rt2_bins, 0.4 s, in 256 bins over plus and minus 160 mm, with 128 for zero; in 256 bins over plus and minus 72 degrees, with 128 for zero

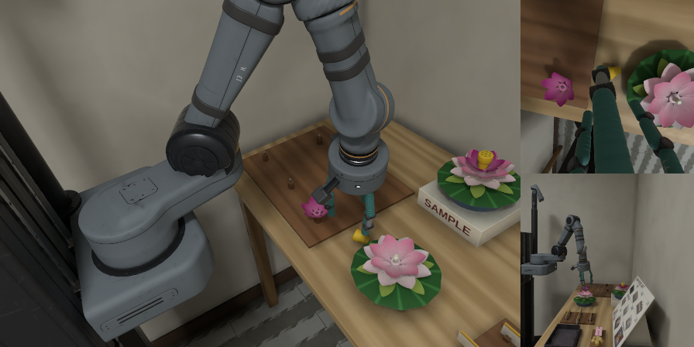R 460 -41 113, 11 21 -97, 79 -61 -4, 76. Base. Camera 107 -494 699, 27 73 -62, 88 -45 -15

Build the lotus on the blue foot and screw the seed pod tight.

0 116 188 114 114 133 152 104 128 128 128
